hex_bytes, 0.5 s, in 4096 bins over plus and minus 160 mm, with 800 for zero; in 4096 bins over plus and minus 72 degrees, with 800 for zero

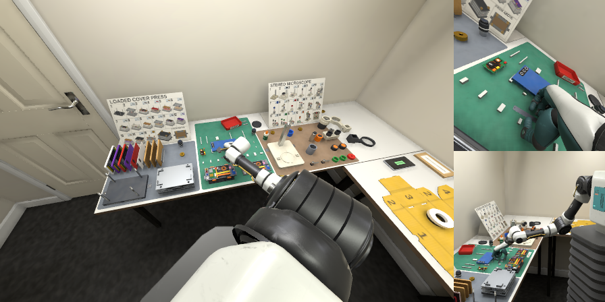R 5 725 580, -10 99 -3, -30 0 95, 6, tips 18 32 107, 18 62 108, 7 43 75, -10 40 66, -21 39 60. Base. Head -47 49. Camera 1504, 0 76 65, 100 0 0

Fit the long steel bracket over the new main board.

7FA7F784A800800800EFA800800800800800800800800800800800800800800800800800800800800
